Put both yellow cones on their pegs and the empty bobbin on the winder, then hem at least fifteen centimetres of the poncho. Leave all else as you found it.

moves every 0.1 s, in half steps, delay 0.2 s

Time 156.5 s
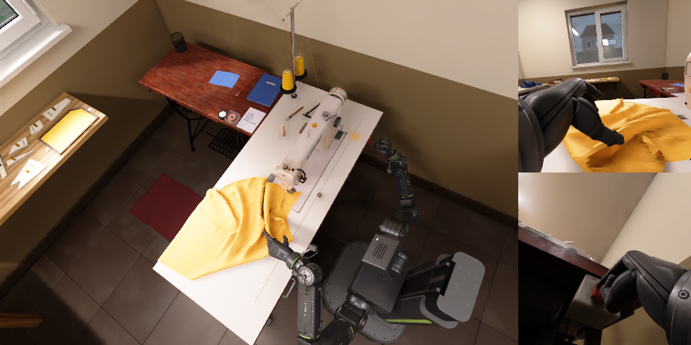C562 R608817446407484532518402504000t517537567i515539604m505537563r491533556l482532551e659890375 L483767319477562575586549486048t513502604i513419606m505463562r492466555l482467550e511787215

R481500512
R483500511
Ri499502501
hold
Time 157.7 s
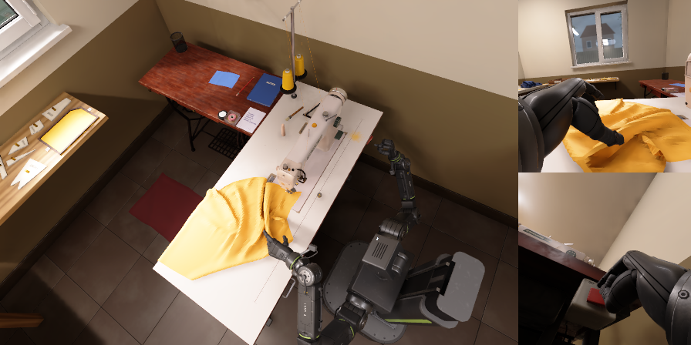C562 R615817441407484533518402504000t517537567i514540605m505537563r491533556l482532551e662891369 L483767319477562575586549486048t513502604i513419606m505463562r492466555l482467550e511787215

R545498468
R531498478
R517498487i500499500
hold
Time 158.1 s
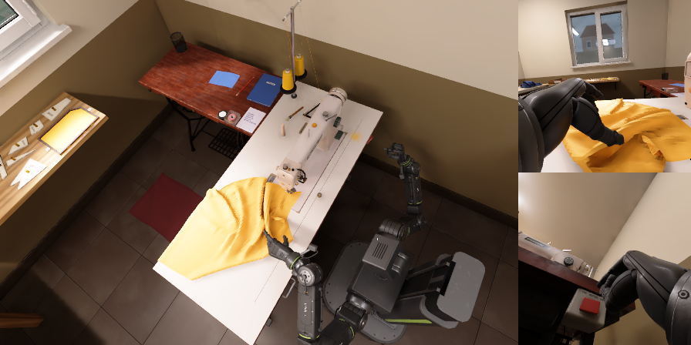C562 R624817435407484533518402504000t517537567i514541605m505537563r491533556l482532551e665891364 L483767319477562575586549486048t513502604i513419606m505463562r492466555l482467550e511787215

hold
hold
hold
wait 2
L499498496
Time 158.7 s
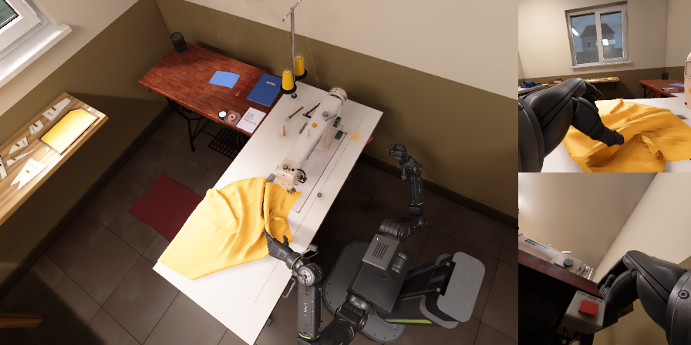C562 R625817435407484533518402504000t517537567i515539604m505537563r491533556l482532551e666891363 L483767319477562575586549486048t513502604i513419606m505463562r492466555l482467550e511787215

L499498494
hold
hold
L500500498
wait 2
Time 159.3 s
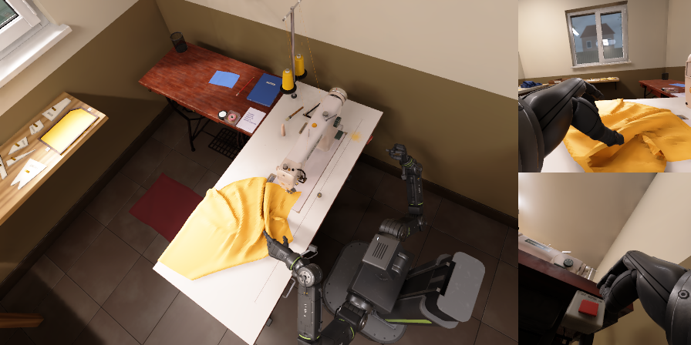C562 R625817435407484533518402504000t517537567i515539604m505537563r491533556l482532551e666891363 L483767318477562575586549486048t513502604i513419606m505463562r492466555l482467550e511788215

hold
hold
hold
hold
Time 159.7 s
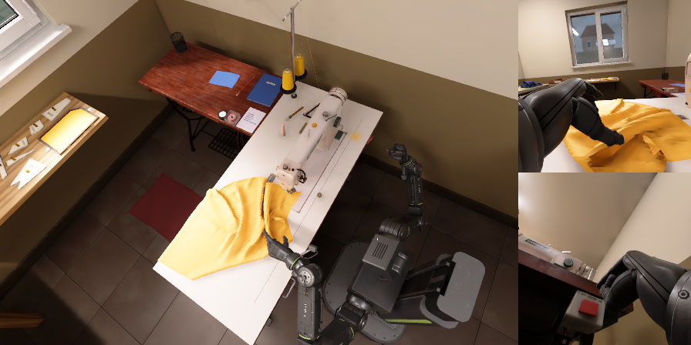C562 R625817435407484533518402504000t517537567i515539604m505537563r491533556l482532551e666891363 L483767318477562575586549486048t513502604i513419606m505463562r492466555l482467550e511788215

hold
hold
hold
hold
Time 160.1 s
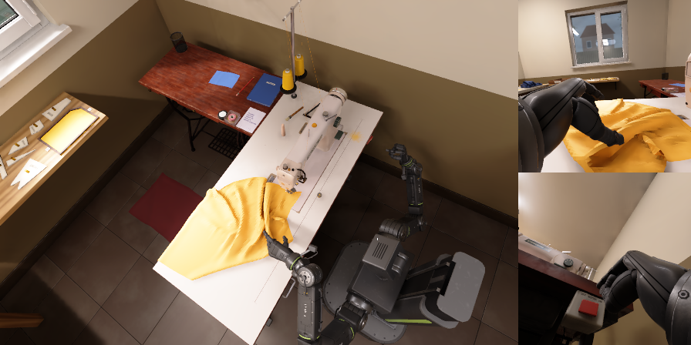C562 R625817435407484533518402504000t517537567i515539604m505537563r491533556l482532551e666891363 L483767318477562575586549486048t513502604i513419606m505463562r492466555l482467550e511788215

done
